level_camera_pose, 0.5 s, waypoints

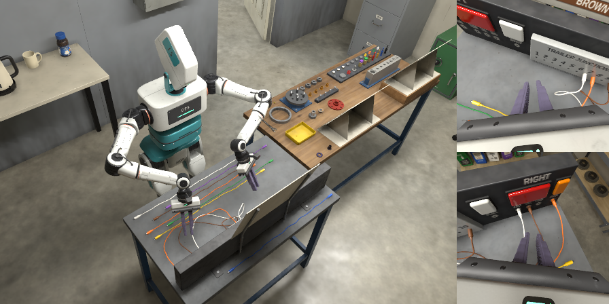R -115 1611 959, 10 86 -50, -98 0 -20, 19. L 213 1612 1240, 40 87 -29, -39 -12 -91, 19. Base. Camera 1716, 3 74 68, 100 -4 0
R471903490510586450402500480019 L553903560540587471461488409019 B500500500

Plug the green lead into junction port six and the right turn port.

R457906506481587454407500538019 L573906602548588504518495402019
